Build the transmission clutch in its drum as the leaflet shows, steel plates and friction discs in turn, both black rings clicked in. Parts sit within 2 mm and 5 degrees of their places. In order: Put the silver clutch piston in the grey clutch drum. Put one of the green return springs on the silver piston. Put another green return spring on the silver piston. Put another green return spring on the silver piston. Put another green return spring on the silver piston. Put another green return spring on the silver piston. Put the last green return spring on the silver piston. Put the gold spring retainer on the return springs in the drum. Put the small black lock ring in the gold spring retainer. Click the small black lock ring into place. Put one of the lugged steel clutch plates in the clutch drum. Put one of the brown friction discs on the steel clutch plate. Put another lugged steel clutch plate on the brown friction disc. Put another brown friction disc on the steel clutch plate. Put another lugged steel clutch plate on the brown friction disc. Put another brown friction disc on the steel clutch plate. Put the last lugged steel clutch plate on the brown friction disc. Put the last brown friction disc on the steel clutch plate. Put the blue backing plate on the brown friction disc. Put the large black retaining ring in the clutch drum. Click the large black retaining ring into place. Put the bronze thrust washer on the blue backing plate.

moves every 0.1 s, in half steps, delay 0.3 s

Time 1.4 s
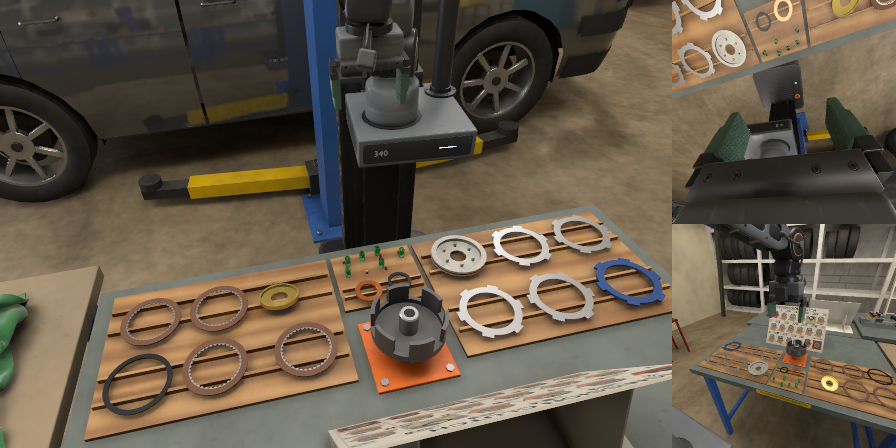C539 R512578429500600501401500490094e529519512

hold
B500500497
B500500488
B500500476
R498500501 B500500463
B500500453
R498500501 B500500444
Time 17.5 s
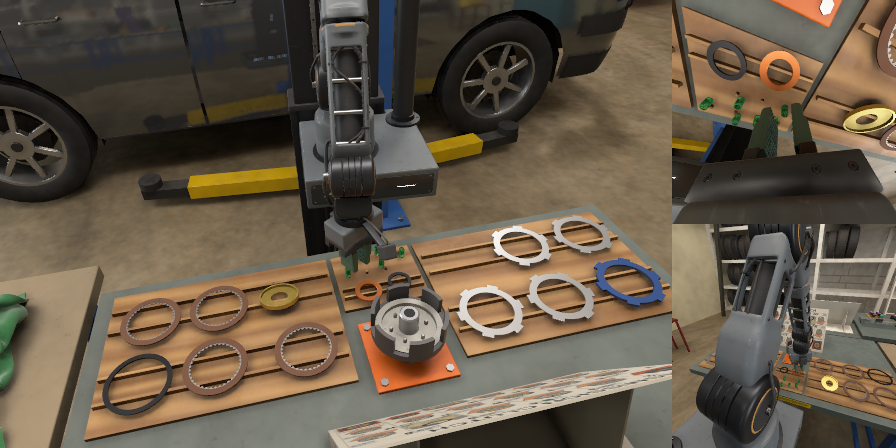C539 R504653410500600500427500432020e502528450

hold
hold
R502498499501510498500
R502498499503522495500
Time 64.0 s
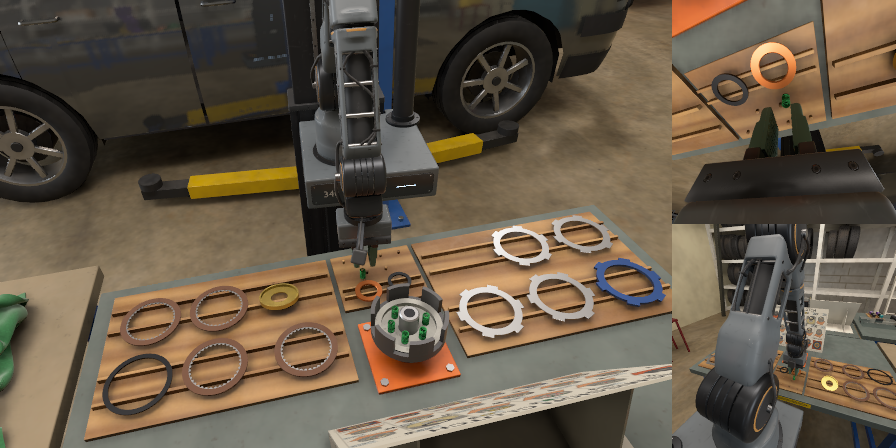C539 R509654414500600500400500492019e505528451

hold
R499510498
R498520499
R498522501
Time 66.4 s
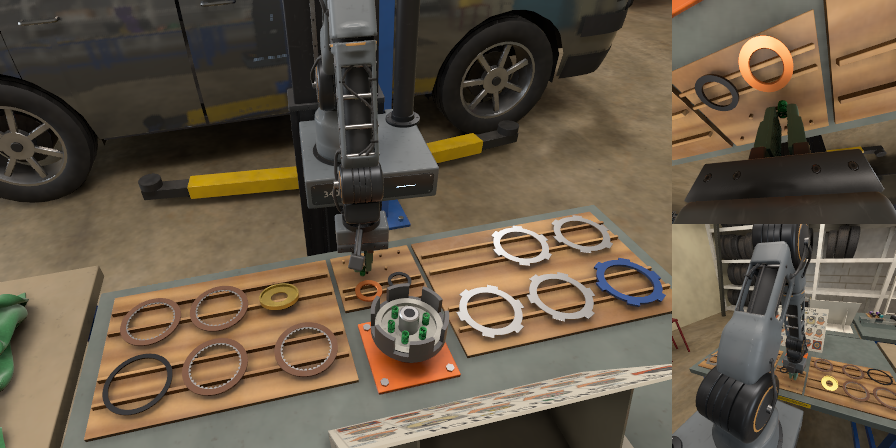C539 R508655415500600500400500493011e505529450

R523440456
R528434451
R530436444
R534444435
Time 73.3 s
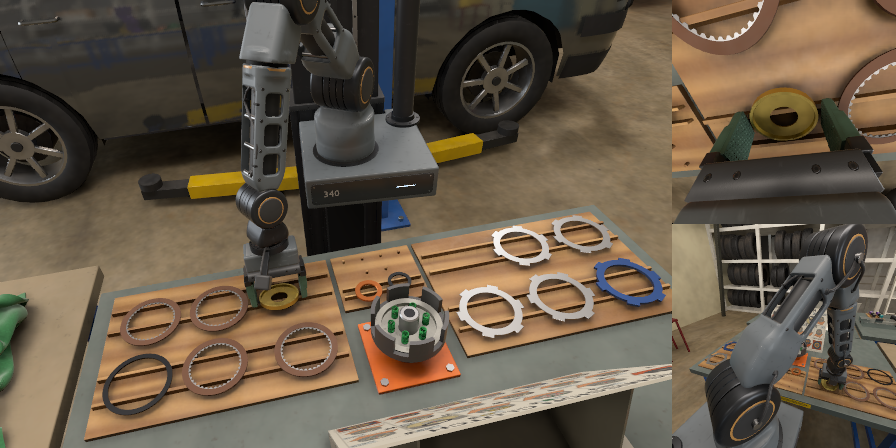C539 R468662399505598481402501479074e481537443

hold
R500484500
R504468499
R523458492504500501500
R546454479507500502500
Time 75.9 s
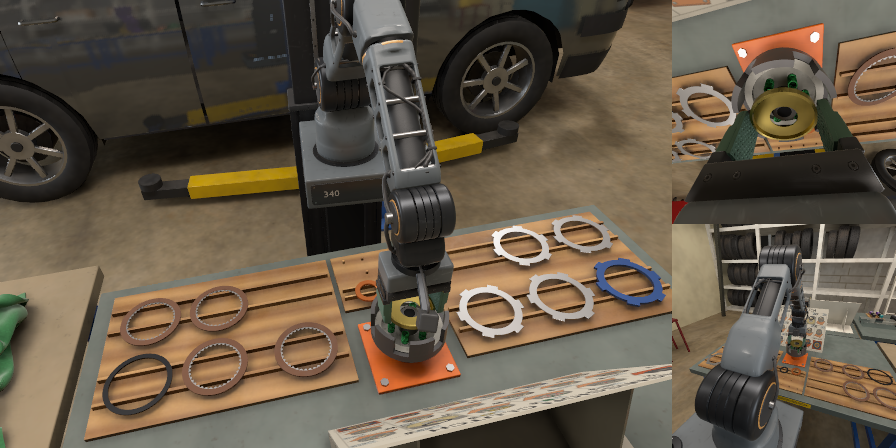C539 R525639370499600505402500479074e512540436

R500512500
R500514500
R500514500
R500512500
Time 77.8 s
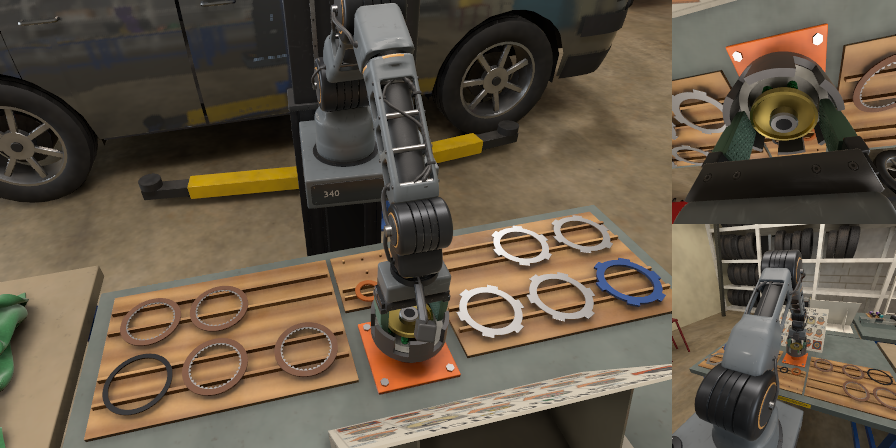C539 R525644370499600505402500479080e513542434

R499470504500502500474
R501472525499508498500
R502478551499514498500
R502488576498520501500
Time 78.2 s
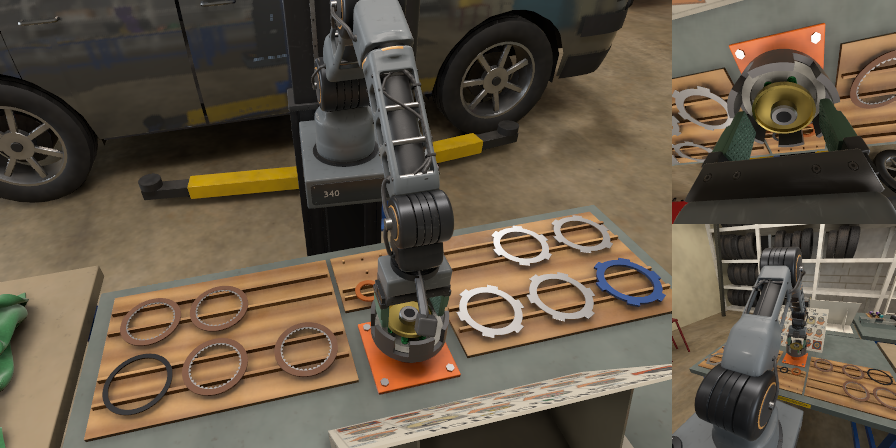C539 R525640370499600505402500479080e512540437

R504496592498524501500
R504502598498524501500
R502510599500526500500
R503532586500526500500
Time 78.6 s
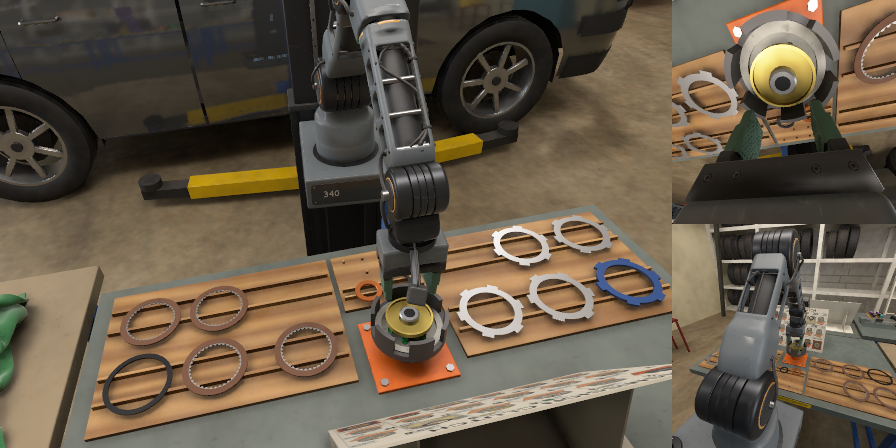C539 R526636383500600503400500491054e512531448

R504558567498524501500
R501578543498524501500
R499582521500524500500
R500566506500522500500
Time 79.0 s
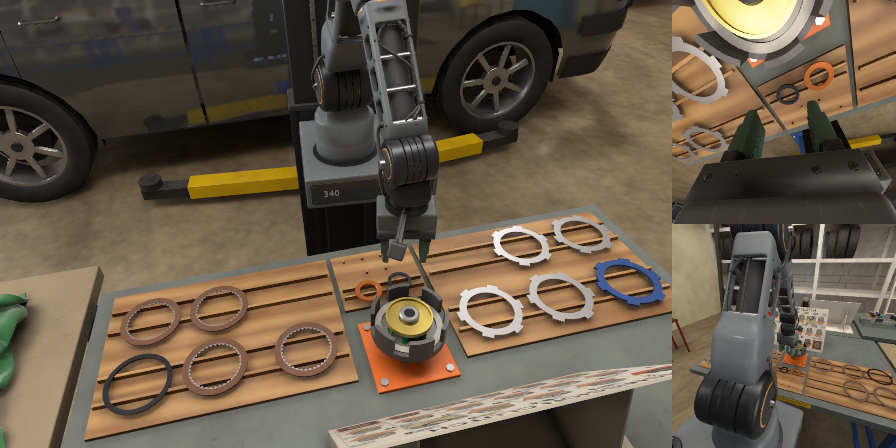C539 R526641403500600501401500511054e512526455

R501542502498518501500
R501518502498510501500
hold
hold
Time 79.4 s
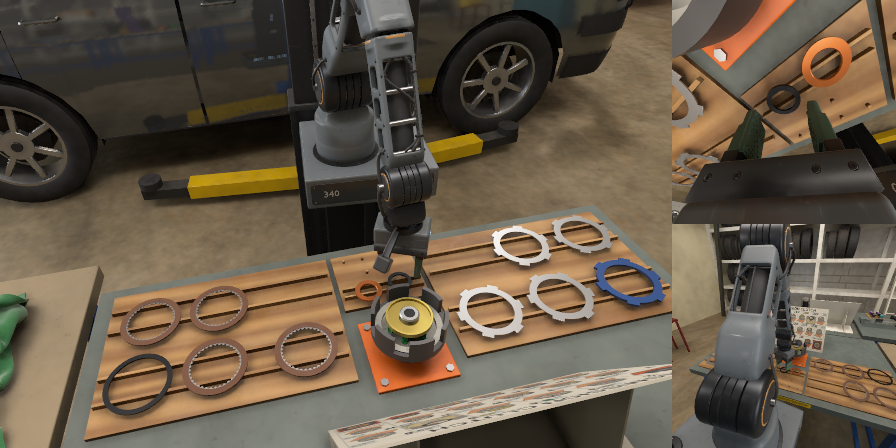C539 R526656407500600501404500528054e515532446

R499508498
R499518498
R499520498
R500516500
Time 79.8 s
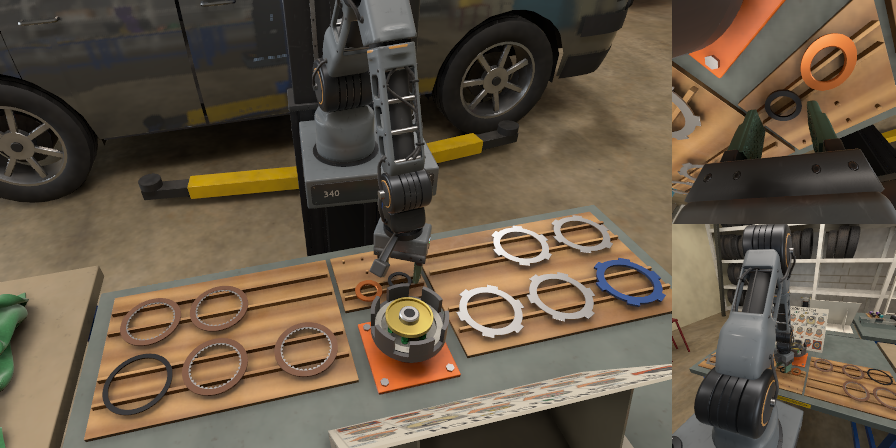C539 R526658408500600500405500531054e515533445

hold
R500502500
R500500500500500500486
hold
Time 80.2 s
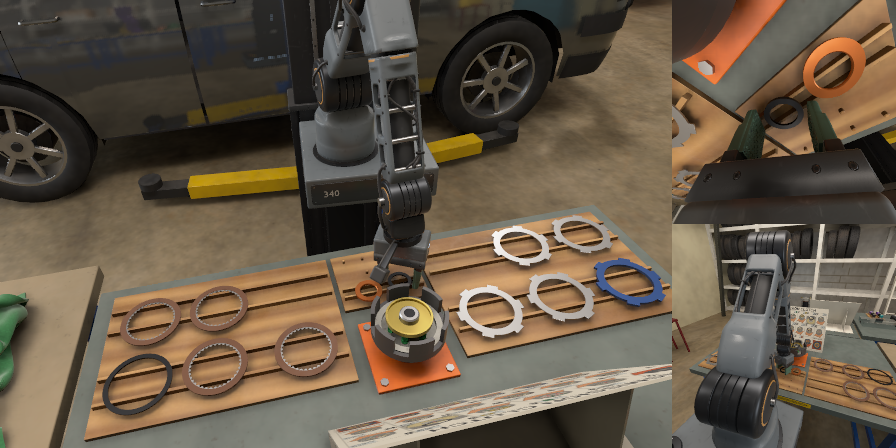C539 R526662408500600500405500531054e516535443

hold
hold
hold
hold
hold
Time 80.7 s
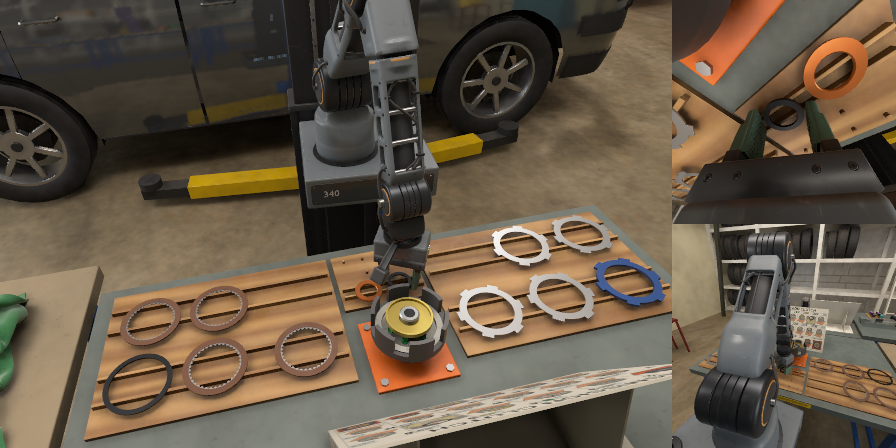C539 R526662408500600500405500531044e516535443

hold
R500484500
R500466500
R500450500
R500438500
R500420494
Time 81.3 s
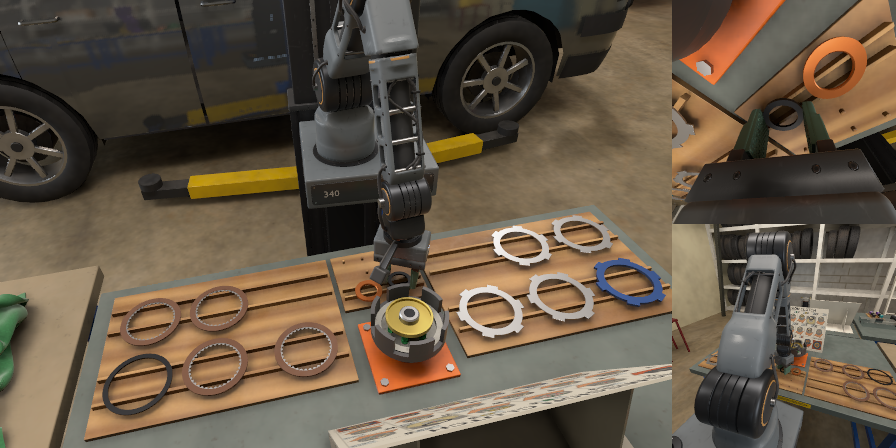C539 R527659407500600500405500531044e515533445

R500410484
R497428453
R497454422
R498478403
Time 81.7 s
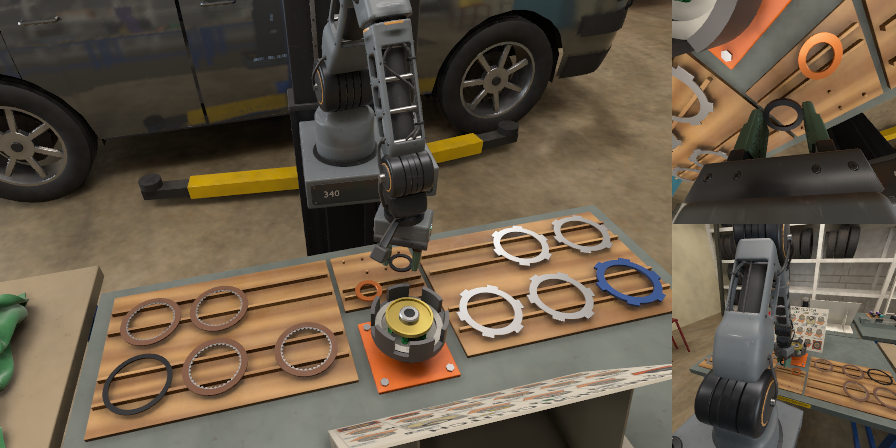C539 R527644406500600500405500531044e512525457

R497494399
R496508404
R496516410
R496518433
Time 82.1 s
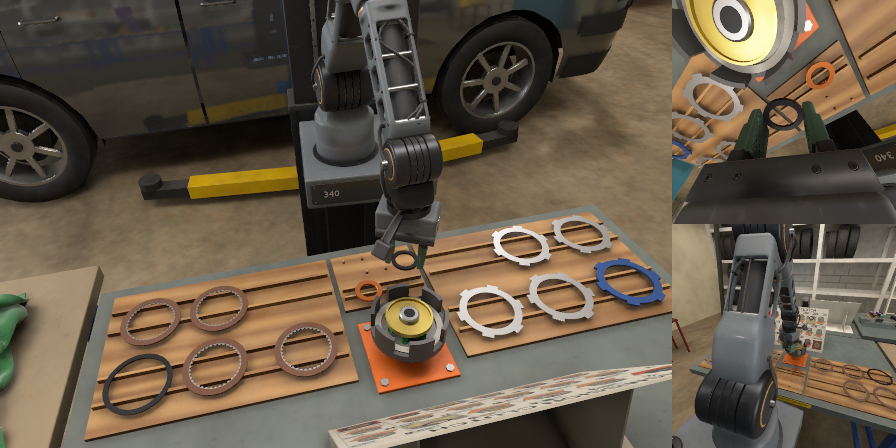C539 R526635389500600501405500531044e512530449

R499514459498500499500
R502508483
hold
R500500500
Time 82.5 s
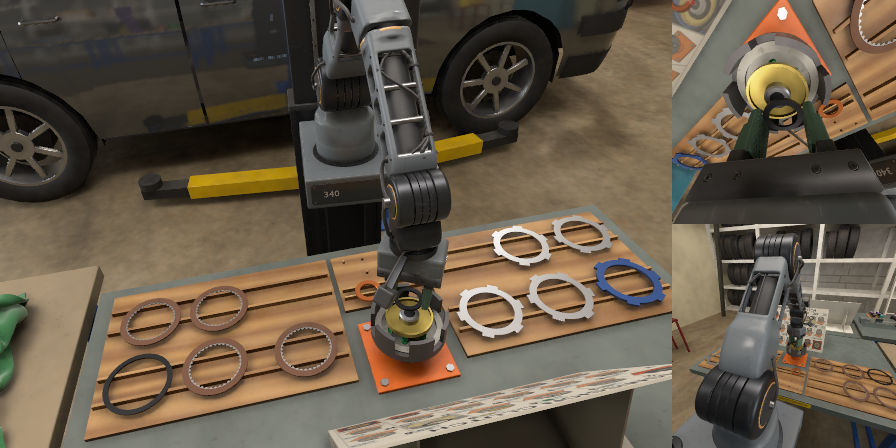C539 R526638372500600501405500531044e512538439

hold
hold
R499504498
R499510498
R500512500
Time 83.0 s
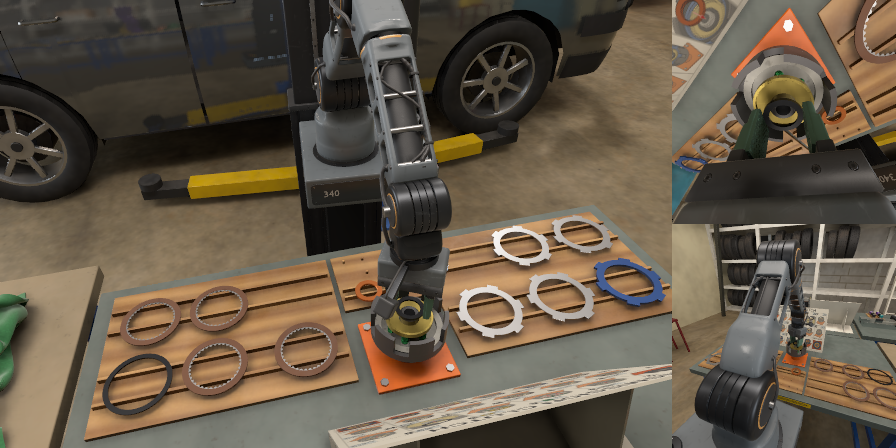C539 R526639371500600500405500531044e512538438

R500510500
R500510500
R500510500
R500508500
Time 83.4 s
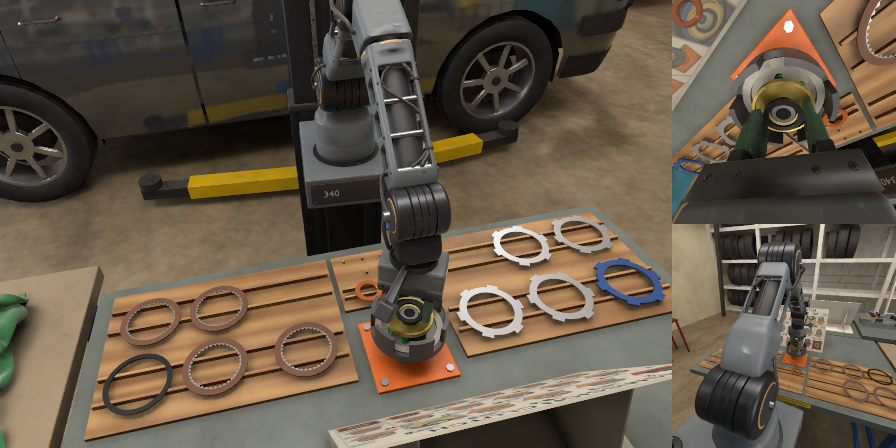C539 R526641371500600500405500531044e512539437

hold
hold
hold
R500498500501500502510
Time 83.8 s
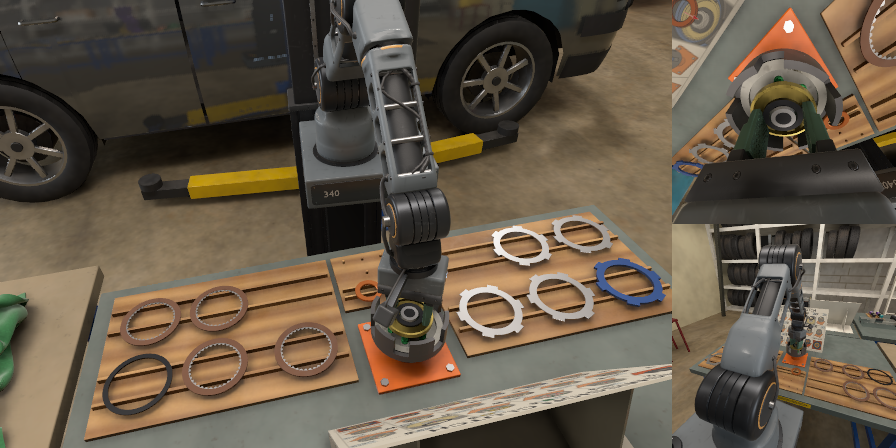C539 R526643371500600500405500531044e513540437

R500498500501500502507
R500500500
hold
hold
hold
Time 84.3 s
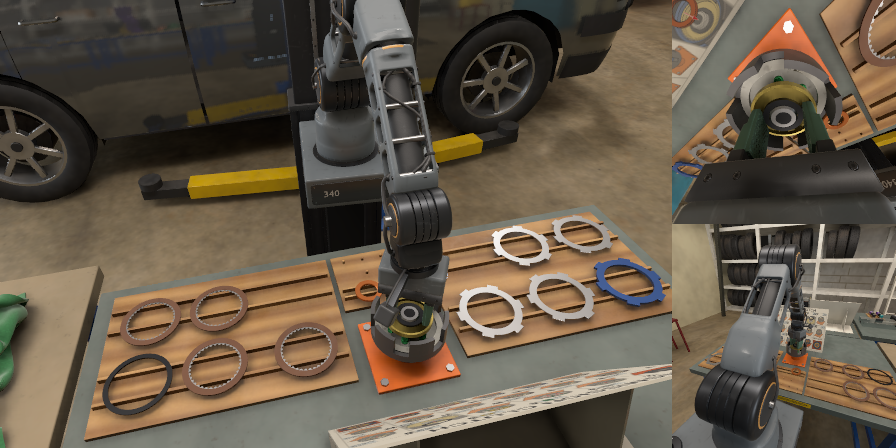C539 R526643371500600500405500531054e513540437

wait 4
R499498496
R498496494500500500484
R499496496
hold
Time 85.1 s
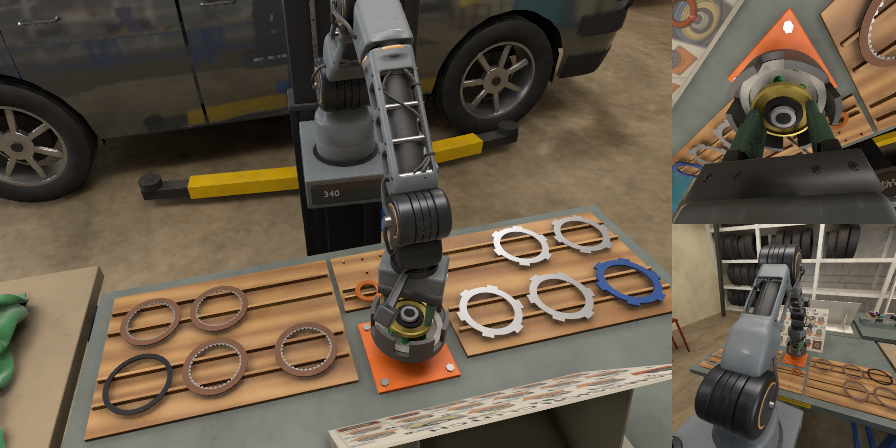C539 R526643371500600500405500531051e513540436

hold
hold
hold
hold
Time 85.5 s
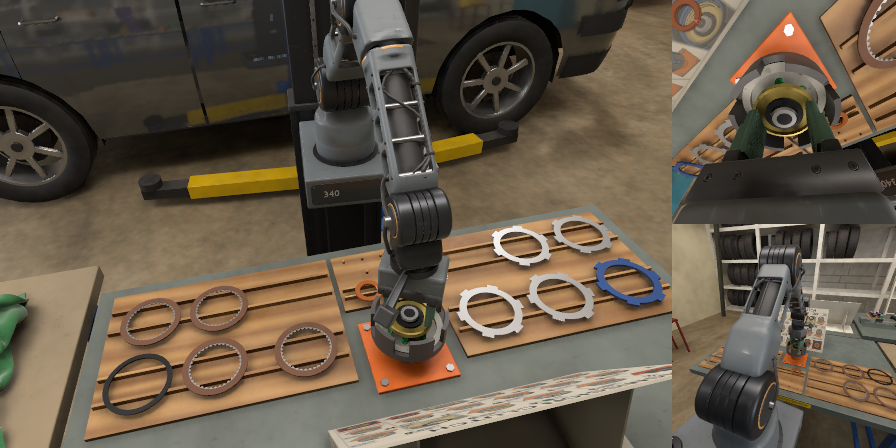C539 R526642370500600500405500531046e513540436

R500504500
R500508500
R500512500
R498514501
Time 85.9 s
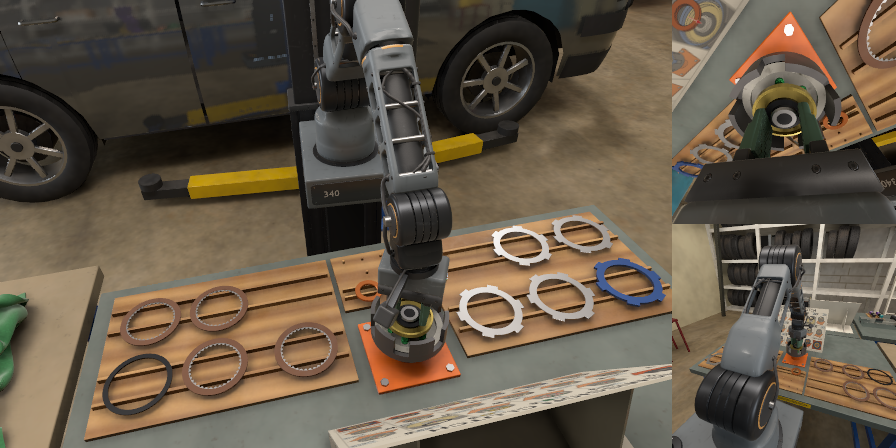C539 R526643370500600500405500531035e513540436

R498522501
R498528501
hold
hold
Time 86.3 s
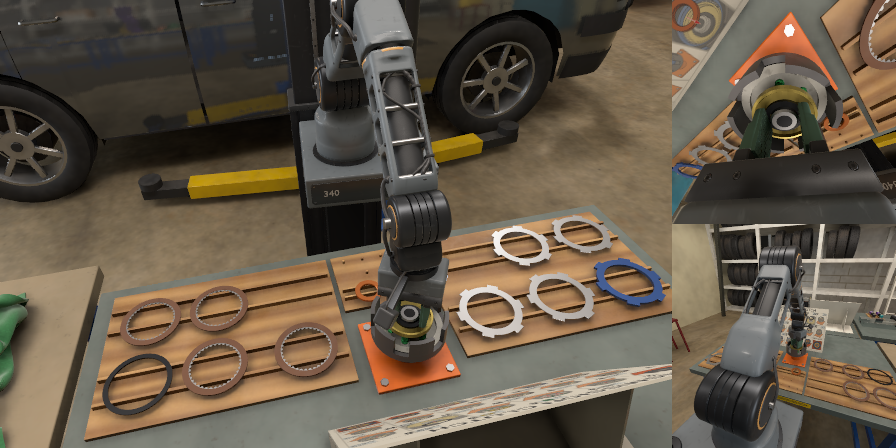C539 R526643370500600500405500531035e513541436

R500516500
R500502500
R500482500
R505462503500500500513
R528460513500492500500
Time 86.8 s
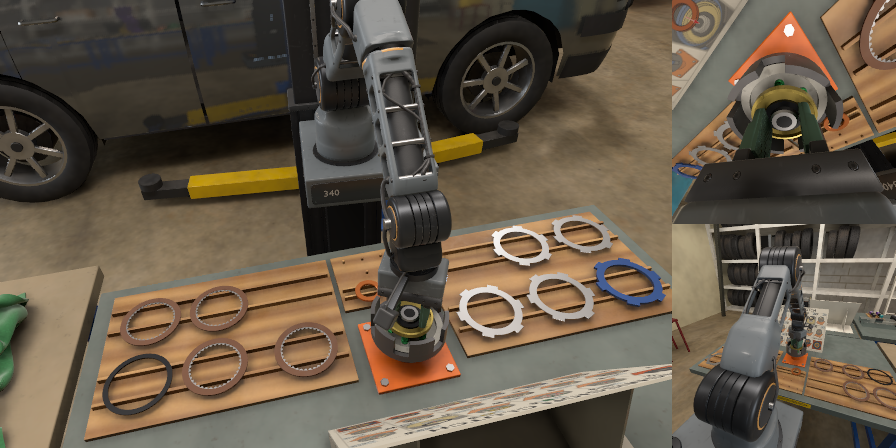C539 R526643370500600500405499531035e513541436

R556474522500484500500
R579488532500480500500
R589498538499476498500
R591506537499476498500
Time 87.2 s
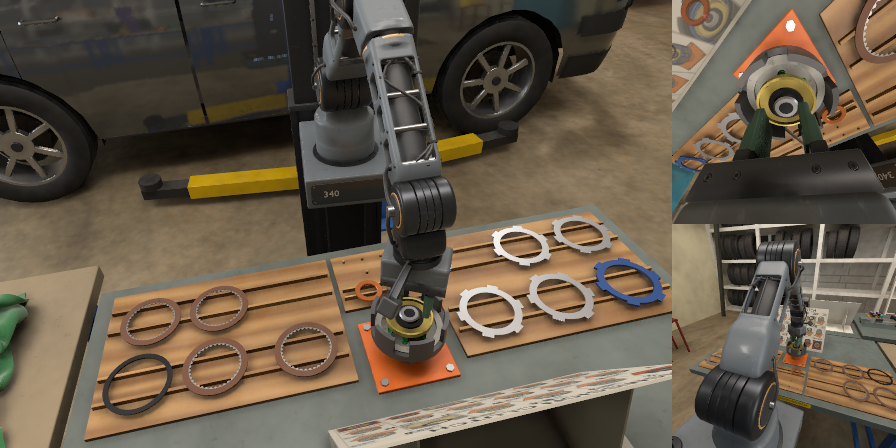C539 R530637372500600500404499527043e515537440

R591514537500476500500
R582538534500474500500
R570562529500474500500
R551580519500474500500
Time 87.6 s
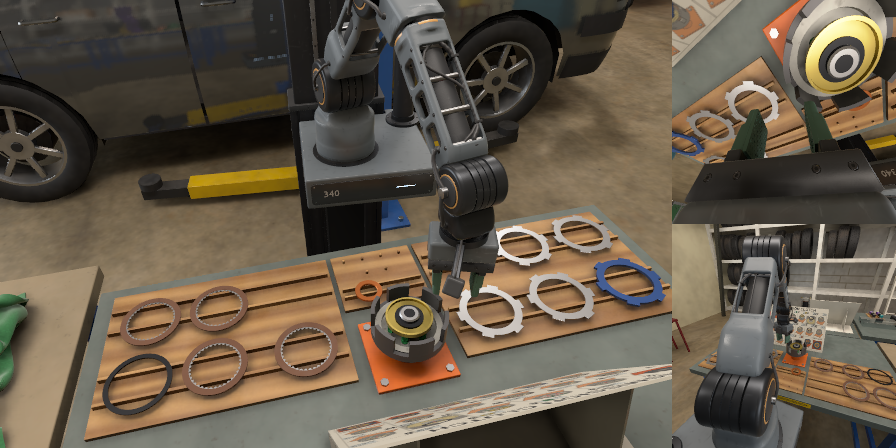C539 R549637380500600500400500510048e523537444

R535582513499476498500
R521564509499478498500
R512540505500482500500
R505520503500490500500
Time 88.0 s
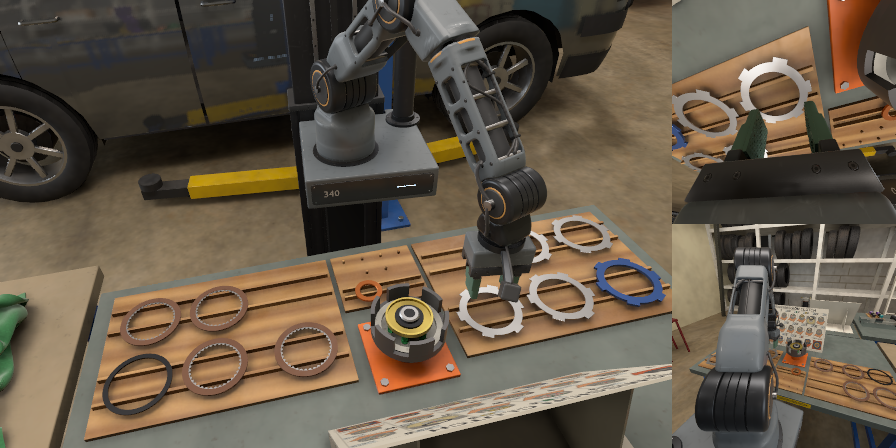C539 R563651386499600500401499489048e532545440

hold
hold
hold
R500508500
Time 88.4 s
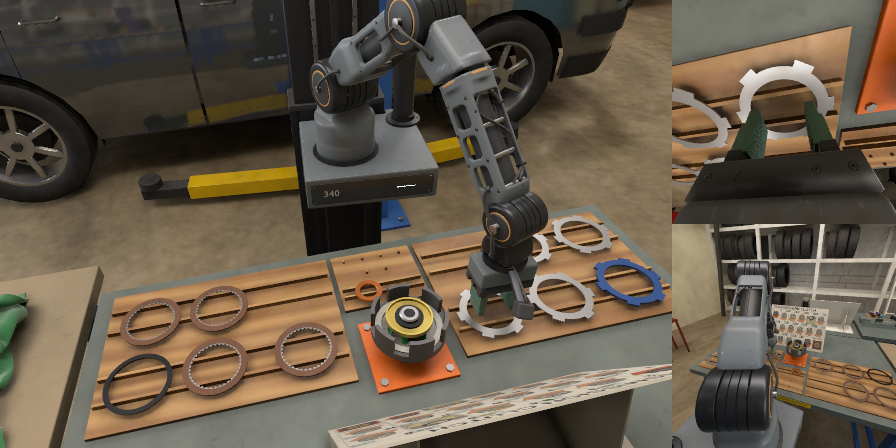C539 R565659387500600500402500479048e534548438

R498516501
R498518501
R500516500502500499511
hold
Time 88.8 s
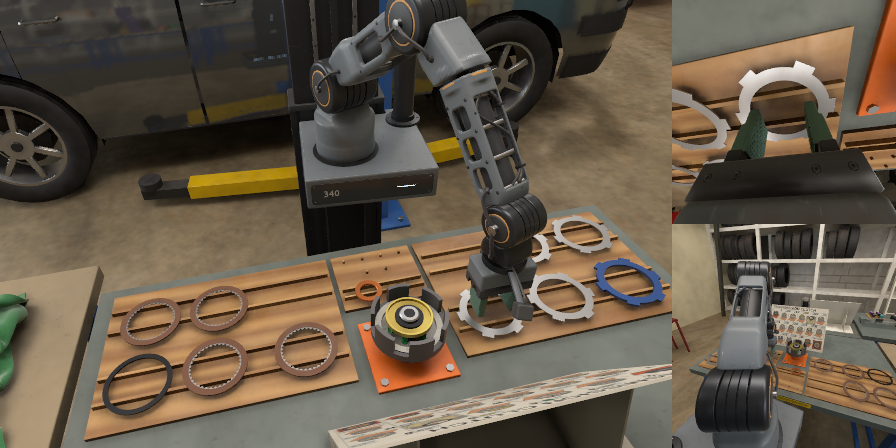C539 R565660387500600500402500479048e535549437

R500502500
hold
hold
hold
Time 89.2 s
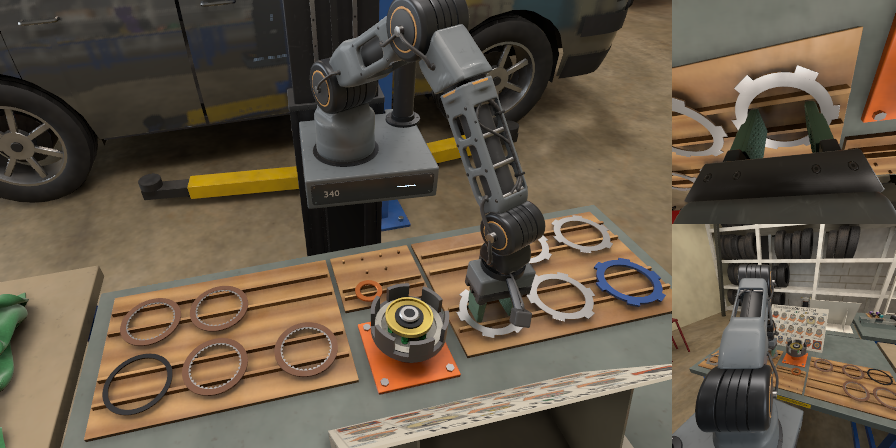C539 R565663387500600501402500479055e535550436

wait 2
R500484500
R500466500
R498444501
R498428501
R489412497
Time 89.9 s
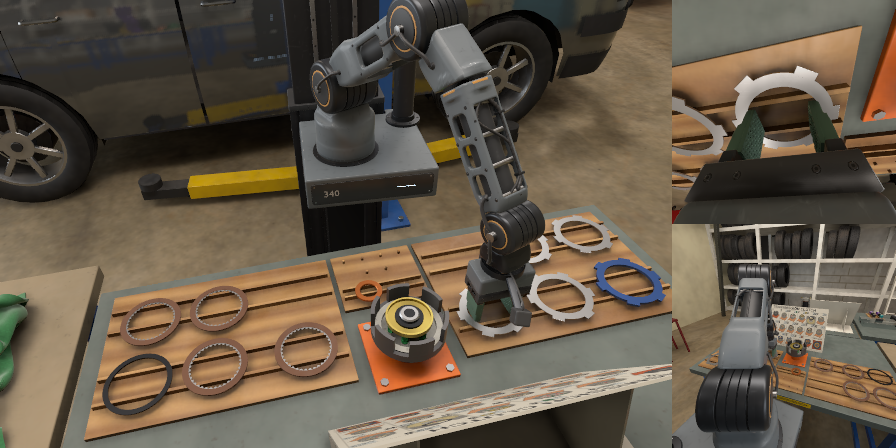C539 R565660387500600501402500479056e534548438

R475406490
R442430477
R413464464
R399488455
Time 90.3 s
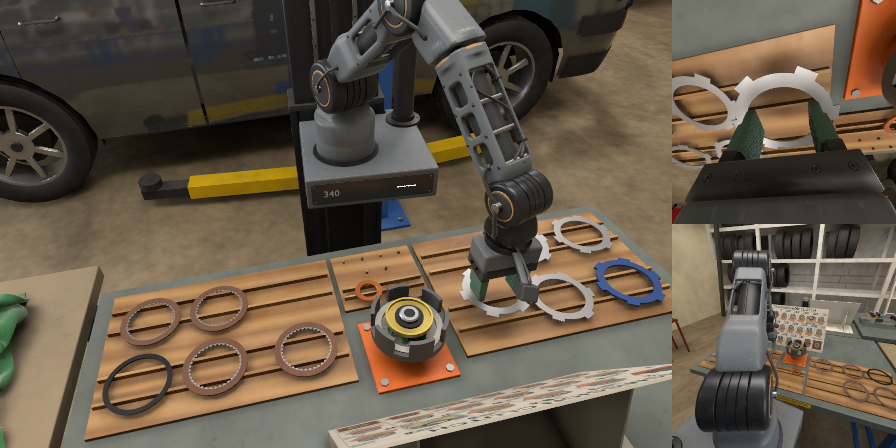C539 R564643386500600500402500479056e529538444

R399498455
R399506457
R406512461
R428516470
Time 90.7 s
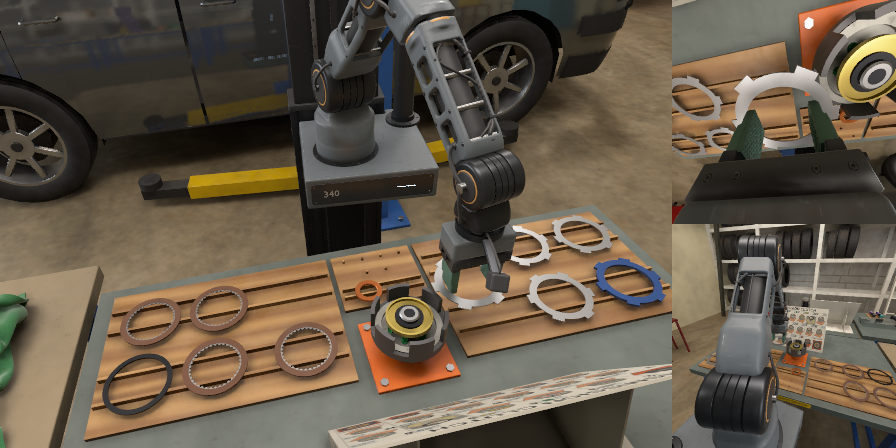C539 R545636378500600501402500479056e519536442

R455516481
R479512491
hold
hold
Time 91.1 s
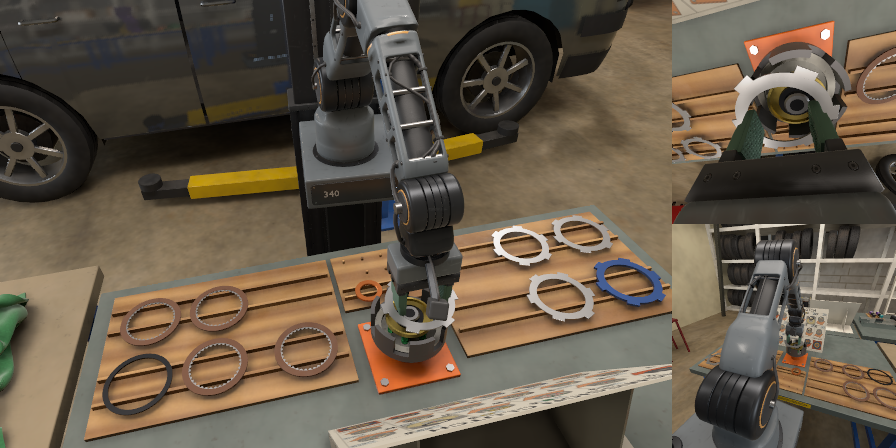C539 R527638371500600501402501479056e512539438

hold
R502504499
R501508498
R499510498
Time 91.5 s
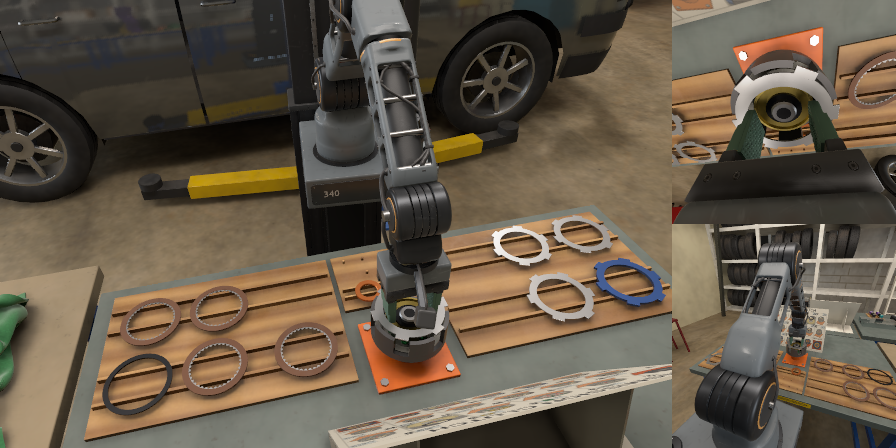C539 R525640370500600501402500479056e512539437

R500508500
R500508500
R500508500
hold
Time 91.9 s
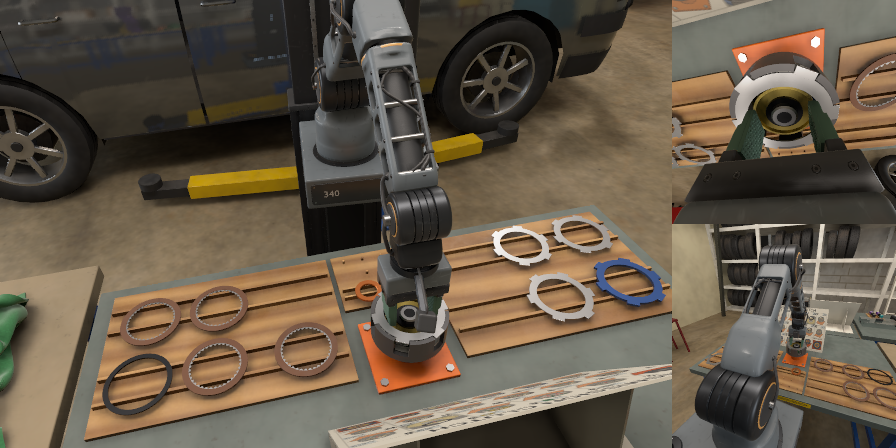C539 R526642370500600501402500479056e512540436

hold
R500500500
hold
R500500500500500500492
hold
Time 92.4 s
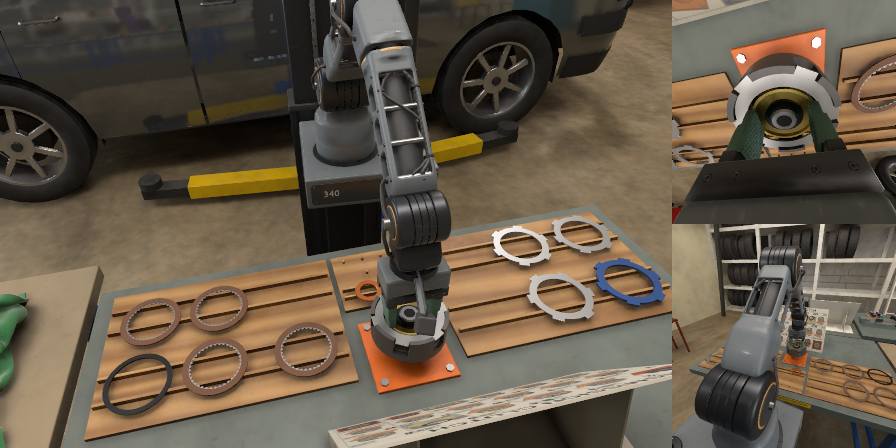C539 R526643370500600501402500479056e513541436

hold
hold
hold
hold
R500494500
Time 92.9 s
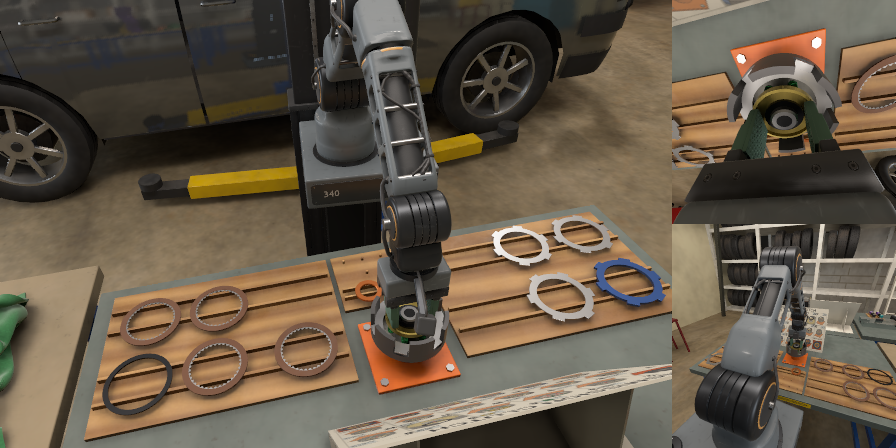C539 R526643370500600501402500479048e513541436

R500486500
R500480500
R496476499500500500497
R475476501
R452480501
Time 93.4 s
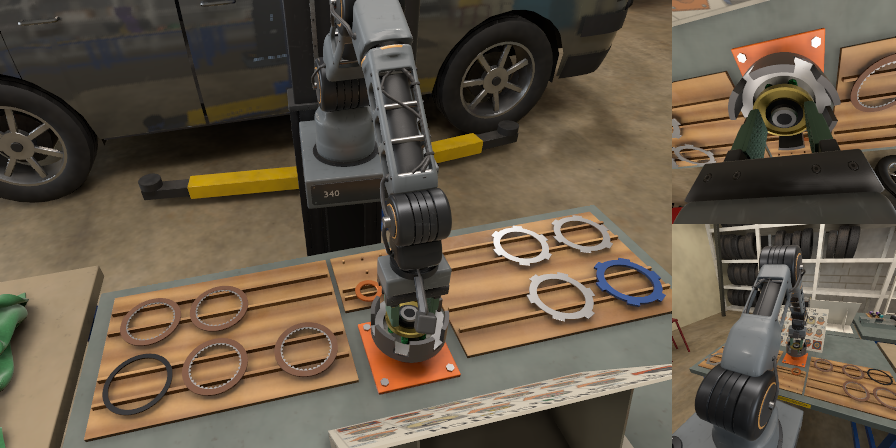C539 R526641370500600501402500479048e512540437

R425488500
R404498499
R396504499
R396512499
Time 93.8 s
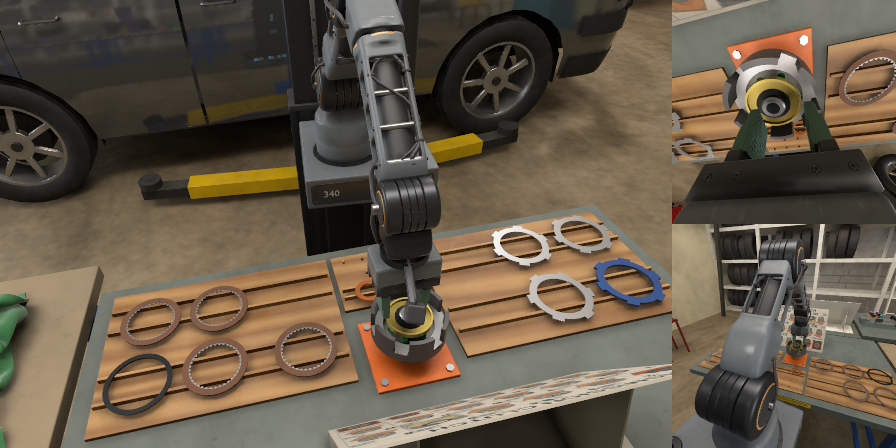C539 R518636370500600501402500479045e508537439

R406534499498500501500
R421558499
R440580500
R458584499
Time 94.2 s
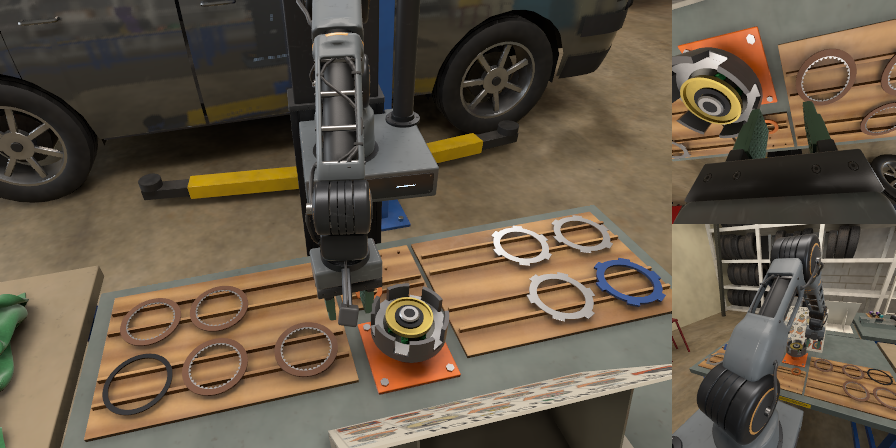C539 R494639369501600500402501479045e498538437

R473568499
R485544500
R494520500
hold
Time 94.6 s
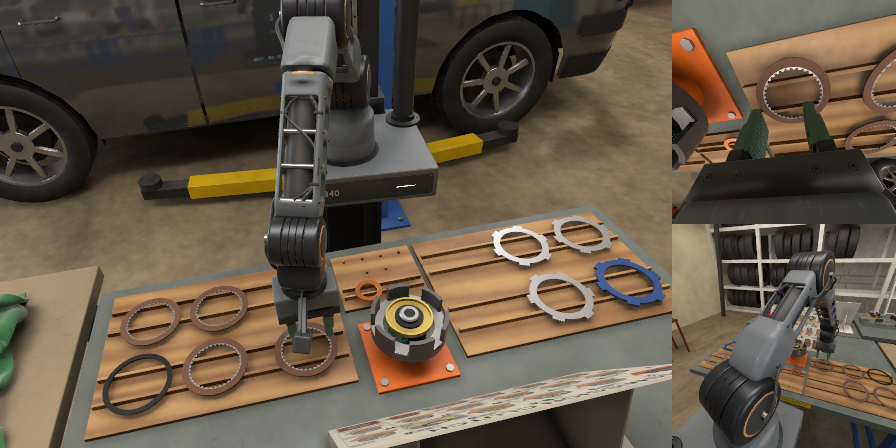C539 R484655369501600500402501479045e492547430

hold
hold
hold
hold
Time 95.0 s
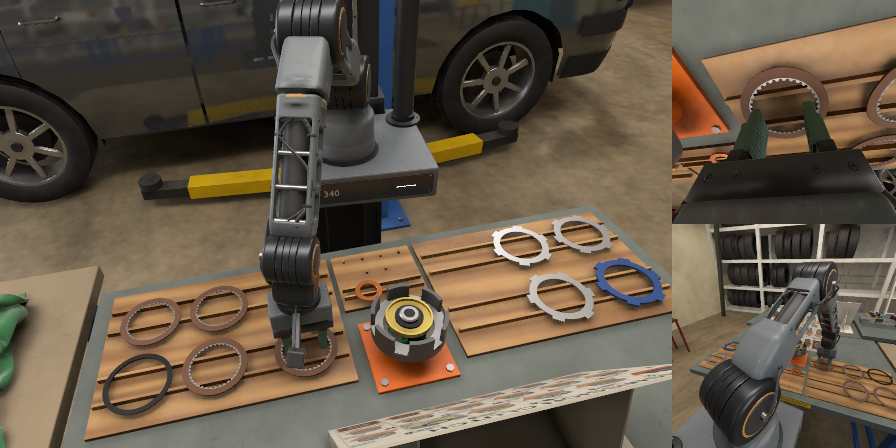C539 R482659369500600500402500479045e492549429

hold
R500510500
R499518502
R498520501
R500514500501500502511
R500508500
R500504500500500500500
